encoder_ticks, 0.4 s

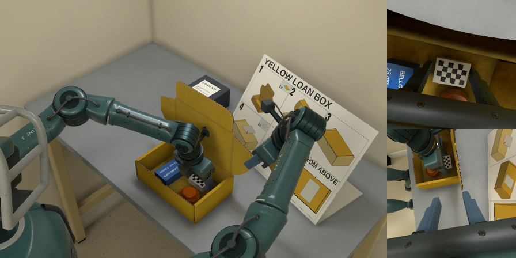R joints 114 31 -98 47 -47 97 -68, 578 -201 217, -1 53 -85, 100 3 0, 40. L joints 108 1 -111 68 101 -72 64, 559 -32 22, 26 0 -97, 0 -100 0, 68. Torso joints 252. Base. Camera -74 -626 1006, 53 52 -67, 70 -71 0
3350,2403,934,2585,1514,3154,1271,40,3272,2065,786,2826,3195,1232,2781,68,252,0,0,2048

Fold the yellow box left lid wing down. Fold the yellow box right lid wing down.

3322,2324,933,2440,1508,3177,1229,40,3273,2065,786,2825,3196,1232,2780,68,252,0,0,2048
